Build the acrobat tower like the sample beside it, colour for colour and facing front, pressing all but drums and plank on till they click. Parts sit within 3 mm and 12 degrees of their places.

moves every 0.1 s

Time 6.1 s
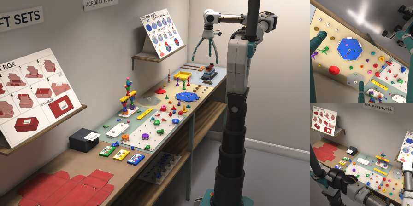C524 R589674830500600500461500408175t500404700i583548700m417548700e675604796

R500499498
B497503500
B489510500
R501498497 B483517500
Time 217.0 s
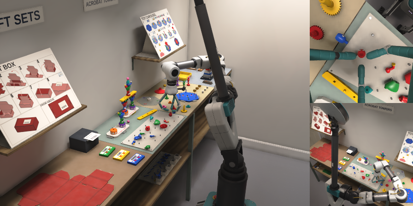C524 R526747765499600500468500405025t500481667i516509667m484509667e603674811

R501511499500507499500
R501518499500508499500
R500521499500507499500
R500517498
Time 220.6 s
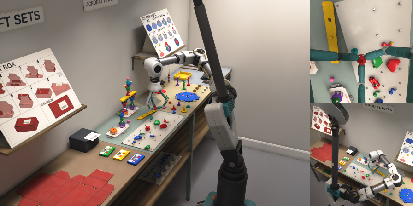C524 R500737752501600500541500409015t500487667i513507667m488508667e572663803

R472488483499473500500
R472488483499473500500
R472488483500474500500
R472488484500474501500
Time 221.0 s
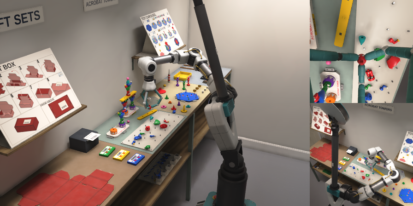C524 R491734747501600500565499424015t500487667i513507667m488508667e564661798

R472488484500474501500t500503499i494498497m505496497
R472489484500474500500
R472489484500474500500
R471489484500473500500
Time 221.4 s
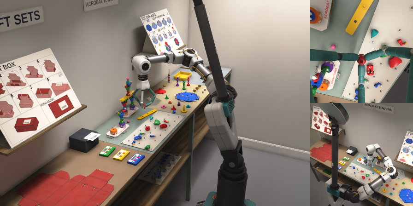C524 R483731743501600500583499445015t500487667i512507667m487507667e555661793

R472489484500473500500
R472490484500473500500
R472490484500474500500e475500480
R472490484500474500500e476499479
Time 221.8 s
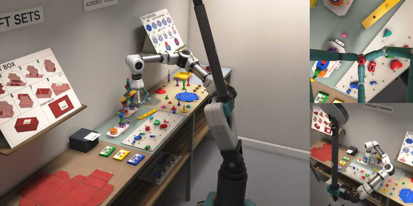C524 R474728739502600500595498470015t500487667i512507667m487507667e547661787

R472490484500474500500
R472491484499473500500
R472492483499473500500
R472492484499473501500
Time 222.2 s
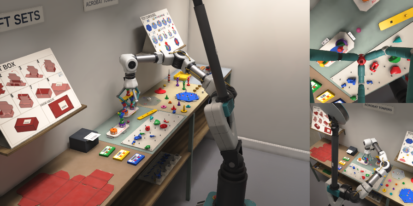C524 R465725734502600500600498498015t500487667i512507667m487507667e539661780

R472493484500474501500
R473494484500474501500
R475496485500476500500
R477499486500478500500
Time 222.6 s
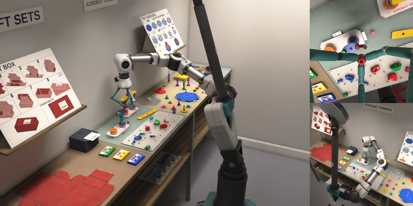C524 R456724730502600500597498525015t500487667i512507667m487507667e532662773

R482502489500483500500
R487505491500487501500i495498498m506498497
R492505495500492501500
hold
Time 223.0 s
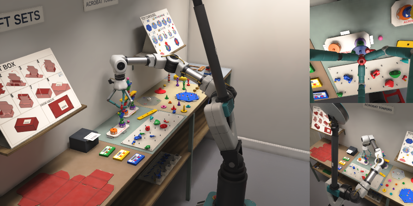C524 R451725727502600500591498540015t500487667i513507667m488508667e528663769

hold
hold
hold
hold
R501499498e501491496
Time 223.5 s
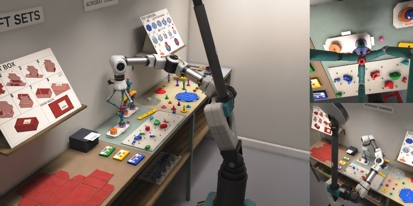C524 R451725727502600500591498542015t500487667i513507667m488508667e528663769

R501499498500500499500e502482491
R501498498e506474489
Re506472487
Re506473487
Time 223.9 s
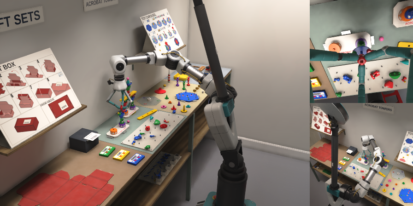C524 R451725727503600500591497542015t500487667i513507667m488508667e530656766

Re507473486
Re507473484
Re505478485
hold
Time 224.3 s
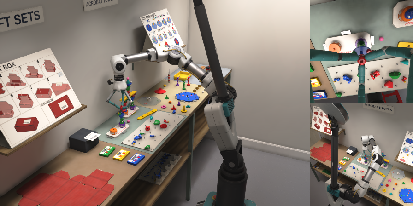C524 R451725727503600500591497542015t500487667i513507667m488508667e532647761

hold
hold
hold
hold
R501495499500503500500
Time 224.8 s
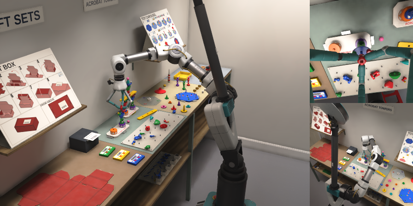C524 R451725727503600500591498542015t500487667i513507667m488508667e533646760

R500491499500506500500e497505501
R500489499500511501500t500502499i494498497m505496497e497505502
R501489499501515501500e498504502
R501491499501520500500
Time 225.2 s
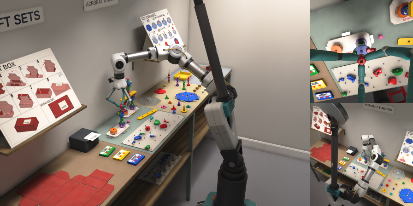C524 R451722727502600500595498531015t500487667i512507667m487507667e533646761

R501492499501523500500
R501493499501525500500e497505501
R501494499501526500500e498506502
R501494499501527500500
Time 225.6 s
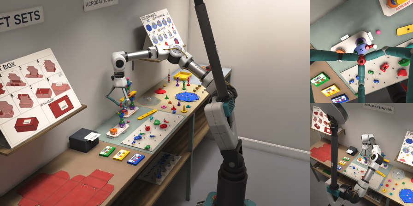C524 R451721727502600500600498506015t500487667i512507667m487507667e533646761

R500495499501527500500
R500495498500527500500
R501494498501527501500
R501497499501527501500
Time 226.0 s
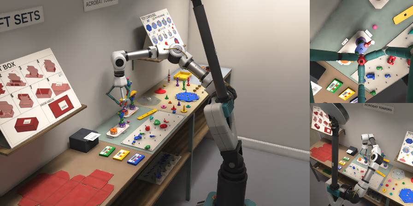C524 R451719727502600500597498477015t500487667i512507667m487507667e533645760

R501498499501527500500e498506503
R501498499500527500500
R501497499500526500500
R501498499500527500500
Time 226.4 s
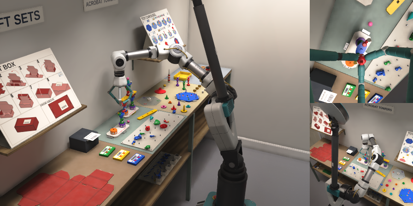C524 R451719727502600500587498451015t500487667i512507667m487507667e533645761

R501498499501526501500
R501498498501527501500
R501498499501527501500e498503501
R501499499500527500500
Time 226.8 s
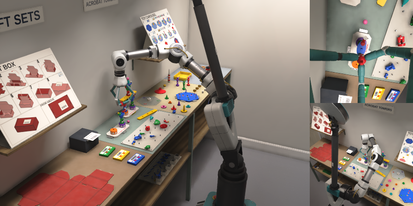C524 R451719727501600500570500428015t500487667i512507667m487507667e534644760

R501499499500527500500
R501499499500526500500
R501498499500526500500m506498497
R501498499500527500500
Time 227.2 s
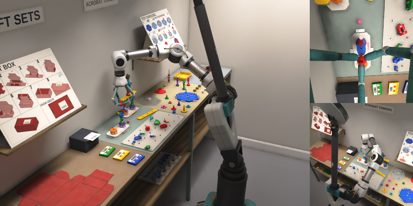C524 R451719727501600500547499412015t500487667i512507667m488508667e534644761

R501499499500527500500
R501499499500527500500e497508504
R501499498500527500500
R501499499500527500500
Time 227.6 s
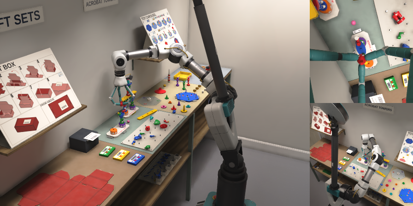C524 R451719727501600499520499402015t500487667i512508667m488508667e534645761

R501499499501527500500
R501499498501526500500
R501499498501526500500
R501500499500527500500e498503501
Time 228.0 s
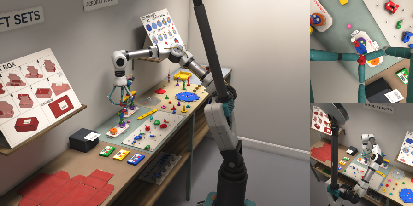C524 R451719727501600500493500400015t500487667i512508667m488508667e534644761

R501500499500527500500e498508505
R501500499500527501500
R501501499500527500500
R500501499500527500500
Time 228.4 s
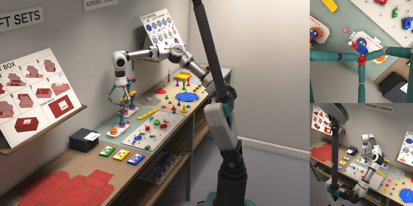C524 R451720727500600499465500406015t500487667i512508667m488508667e534645762

R501499498500527500500
R501500499500526500500
R501502499500526500500
R501502499500526500500
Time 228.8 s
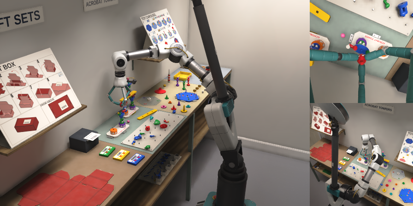C524 R451720727500600499440499420015t500487667i512508667m488508667e535644761

R501502498500527500500
R501503499500527500500
R501504499500527501500
R501505499500525501500
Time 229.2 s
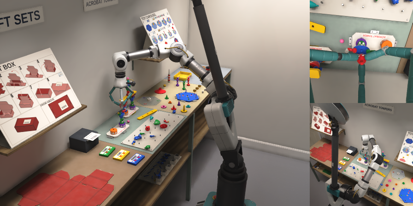C524 R451721727500600499420499440015t500487667i512508667m488508667e535643761

R501506499500522501500
R501508499499518500500
R500509499499513500500
R501508499500508500500i495497497m505496497
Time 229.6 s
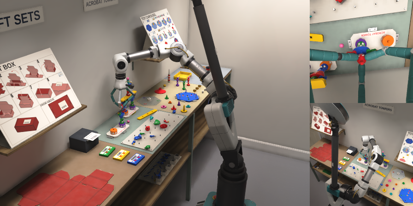C524 R451724727499600498410499456015t500487667i512507667m488508667e536643761

hold
R501501498500502500500
hold
hold
R500499499
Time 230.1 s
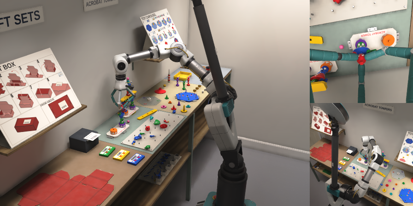C524 R451725727499600498409499458015t500486667i512507667m488507667e536643761

hold
Re498496493
Re500489487
Re502482480
Re502481477
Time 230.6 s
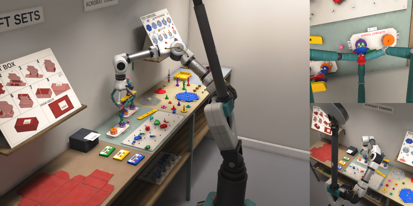C524 R451725727499600498409499458015t500486667i512507667m488507667e536640758

Re502482476
hold
hold
hold
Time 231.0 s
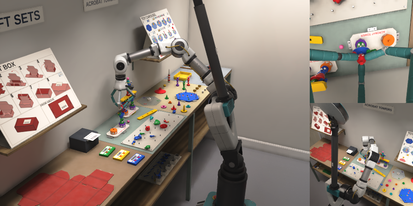C524 R451725727499600498409499458015t500486667i512507667m488507667e537634752

hold
hold
hold
R501503499
R501508499501500501500
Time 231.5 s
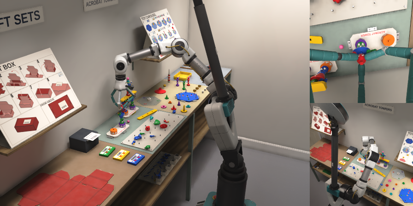C524 R451725727499600498409499458015t500486667i512507667m488507667e538634752

R500512499e494510506
R500514499e493513509
R500513498e492515510
R500511499e493514509
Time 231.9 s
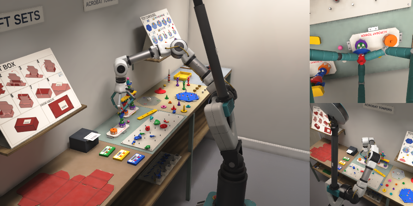C524 R451730727499600499409498458015t500486667i512507667m488507667e537636754

R501506498e494511507
hold
hold
hold
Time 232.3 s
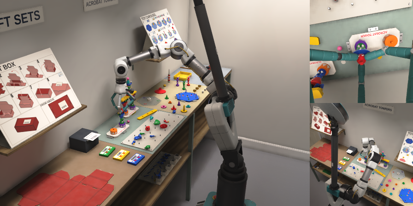C524 R451731727498600499409498458015t500486667i512507666m488507667e536638755

hold
R500503499t500504499i495496498m506496497
R500505499t500507497i492494496m509494495e496509505
Ri491494495e496509505
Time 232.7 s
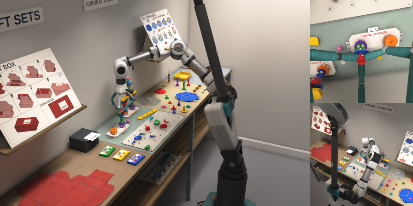C524 R451731727498600499409498458015t500487667i513506666m488507666e536638755

R501504500
Rt500507497i490495495
R501503499
hold
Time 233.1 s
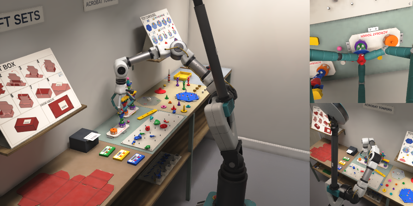C524 R451731727498600499409498458014t500487667i513506666m488508666e536639756

hold
Rt500511494i485492492m513490492
Rt500514492i482490489m517488489
R501506499t500514492i481490488m517488488
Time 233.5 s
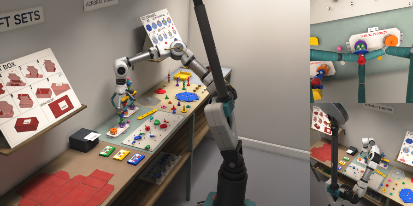C524 R451731727498600499409498458014t500488665i513506666m488508666e536639756

R501509499e495509504
Re495511507
hold
hold
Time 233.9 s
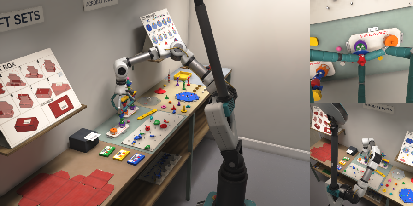C524 R451732727498600499409498458014t500488665i513507666m488508666e535640758

hold
R501507500
Rt500512495i481490490
hold
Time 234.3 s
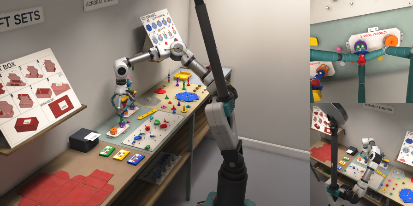C524 R451732727498600499409497458014t500488665i513507666m488508666e535641758

R501510500
R501513500
R501515500
R501517500t500514492i482490490m518489490
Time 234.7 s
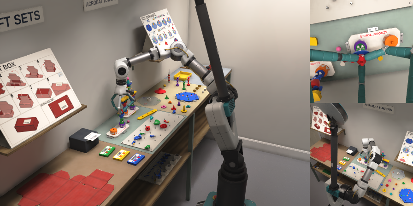C524 R451732727497600499409497458014t500488665i513507665m488508665e535641758

R501517500
R501517500
hold
hold
R501511500
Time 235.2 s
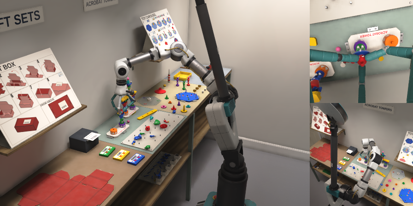C524 R451733727497600498409496459014t500489663i513508663m488509665e535641758

R501506500
R501501500
R501498500e499503501
R501498499e499503501
